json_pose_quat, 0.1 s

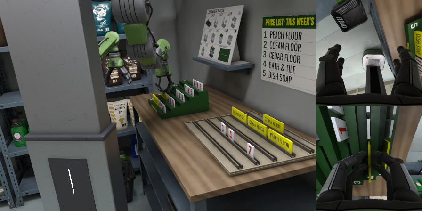R 633 -183 103, 0 1 -100, -44 90 1, 10, tips 19 -13 146, 18 13 146, -18 13 147, -18 -13 146. L 640 102 167, 0 0 -100, 0 -100 0, 126, tips 18 74 147, 18 -74 147, -18 -74 147, -18 74 147. Base. Camera -842 -469 503, 93 21 -31, 19 -98 -9
{"right": {"position": [0.633, -0.183, 0.103], "rotation": [0.001, -0.227, 0.974, 0.004], "gripper": 0.010, "thumb": [0.019, -0.013, 0.146], "index": [0.018, 0.013, 0.146], "middle": [-0.018, 0.013, 0.147], "ring": [-0.018, -0.013, 0.146]}, "left": {"position": [0.640, 0.102, 0.167], "rotation": [0.001, -1.000, 0.000, 0.001], "gripper": 0.126, "thumb": [0.018, 0.074, 0.147], "index": [0.018, -0.074, 0.147], "middle": [-0.018, -0.074, 0.147], "ring": [-0.018, 0.074, 0.147]}, "base": [0.000, 0.000, 0.000]}

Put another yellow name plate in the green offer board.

{"right": {"position": [0.616, -0.190, 0.136], "rotation": [0.000, -0.227, 0.974, 0.004], "gripper": 0.016, "thumb": [0.019, -0.016, 0.146], "index": [0.018, 0.016, 0.146], "middle": [-0.018, 0.016, 0.147], "ring": [-0.018, -0.016, 0.146]}}
